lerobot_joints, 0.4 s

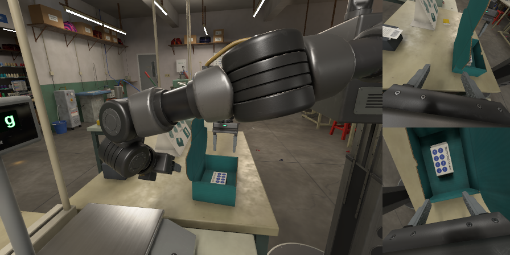R joints 79 19 -95 108 -70 -13 88, 450 -49 118, 2 26 -97, 100 -6 1, 76. L joints 82 40 -101 55 -55 57 24, 613 274 184, -6 -82 -57, -100 7 1, 76. Torso joints 806. Base. Camera 418 744 454, 22 -93 -28, -98 -22 -3
{"right_j1.pos": 78.9, "right_j2.pos": 18.9, "right_j3.pos": -94.8, "right_j4.pos": 107.8, "right_j5.pos": -69.8, "right_j6.pos": -13.1, "right_j7.pos": 88.5, "right_grip.pos": 69, "left_j1.pos": 81.8, "left_j2.pos": 39.5, "left_j3.pos": -100.7, "left_j4.pos": 55.2, "left_j5.pos": -54.5, "left_j6.pos": 56.7, "left_j7.pos": 23.5, "left_grip.pos": 69, "t1.pos": 806.4, "forward.pos": 0.0, "left.pos": 0.0, "turn_left.pos": 0.0}

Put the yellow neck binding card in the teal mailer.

{"right_j1.pos": 79.9, "right_j2.pos": 35.1, "right_j3.pos": -94.3, "right_j4.pos": 103.1, "right_j5.pos": -68.3, "right_j6.pos": -4.2, "right_j7.pos": 65.0, "right_grip.pos": 69, "left_j1.pos": 81.9, "left_j2.pos": 39.4, "left_j3.pos": -100.9, "left_j4.pos": 55.0, "left_j5.pos": -54.5, "left_j6.pos": 56.8, "left_j7.pos": 23.5, "left_grip.pos": 69, "t1.pos": 806.6, "forward.pos": 0.0, "left.pos": 0.0, "turn_left.pos": 0.0}
